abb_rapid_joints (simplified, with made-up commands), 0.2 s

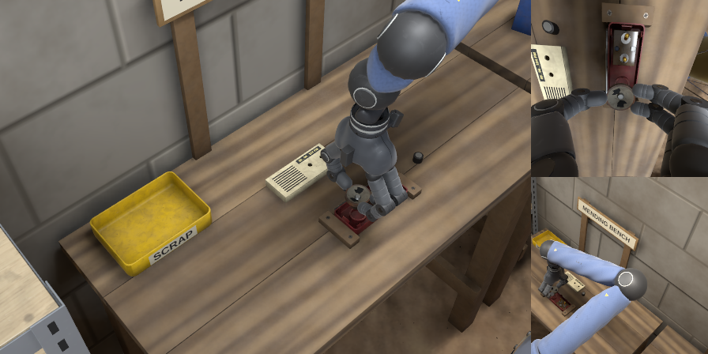R joints 127 16 -102 126 -67 26 20, 522 68 908, 1 1 -100, -100 -3 -1, 36, tips 0 -30 158, 15 28 160, -15 29 160. Torso joints 460. Base. Camera 43 625 1820, 52 -39 -76, -63 -78 -3
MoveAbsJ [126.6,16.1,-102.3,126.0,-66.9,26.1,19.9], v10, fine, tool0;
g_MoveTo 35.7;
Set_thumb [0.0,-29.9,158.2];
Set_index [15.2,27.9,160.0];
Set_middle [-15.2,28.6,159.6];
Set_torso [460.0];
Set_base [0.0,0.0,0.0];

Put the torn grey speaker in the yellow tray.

MoveAbsJ [128.4,16.6,-100.1,127.6,-65.5,19.1,26.6], v200, fine, tool0;
g_MoveTo 21.1;
Set_thumb [0.0,-23.7,155.8];
Set_index [15.2,20.4,157.1];
Set_middle [-15.2,24.4,157.5];
Set_torso [460.9];
Set_base [0.0,0.1,0.0];
